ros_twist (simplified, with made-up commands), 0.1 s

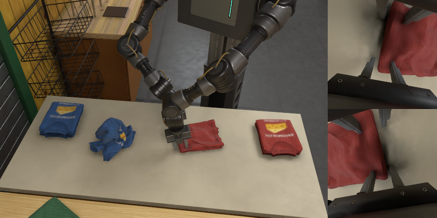R 378 -18 18, -7 17 -98, 64 -75 -18, 39. L 465 54 19, -14 11 -98, -64 75 17, 41. Base. Camera 1336 523 1205, -61 -39 -69, -54 84 0

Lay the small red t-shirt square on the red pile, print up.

right_twist: {linear: {x: 0.000, y: 0.000, z: 0.000}, angular: {x: 0.00, y: 0.00, z: 0.00}}
right_gripper: {position: 0.036}
left_twist: {linear: {x: -0.004, y: 0.007, z: -0.001}, angular: {x: 0.03, y: 0.01, z: 0.00}}
left_gripper: {position: 0.038}
cmd_vel: {linear: {x: 0.000, y: 0.000}, angular: {z: 0.00}}
